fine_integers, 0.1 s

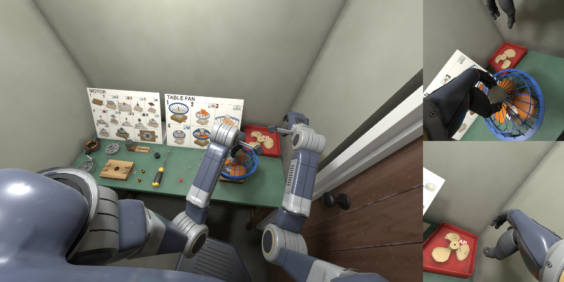R 655 -153 252, 46 5 -88, 89 -5 46, 55, tips 15 12 124, 24 82 126, 7 82 125, -10 40 66, -21 39 59. L 496 30 205, 0 0 -100, -98 21 0, 37, tips 14 -20 124, 24 -73 125, 7 -72 126, -10 -43 56, -22 -42 51. Base. Camera 107 21 741, 60 18 -78, 29 -96 0
65484,-15335,25186,20075,19402,5438,5516,1459,1175,12446,2379,8196,12553,675,8187,12543,-971,4049,6580,-2142,3906,5937,49645,2989,20506,-19684,24475,10,3747,1419,-2030,12417,2400,-7344,12522,680,-7209,12585,-1027,-4275,5598,-2201,-4205,5072,0,0,0

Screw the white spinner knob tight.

65466,-15333,25187,20080,19400,5436,5511,1386,1115,12452,2356,8191,12550,672,8177,12539,-973,4052,6596,-2095,3896,5942,49650,3032,20579,-19612,24545,25,2231,2028,-6335,10707,2102,-5064,11820,598,-5145,11784,-1040,-4301,5593,-2147,-4164,5085,-4,-1,1
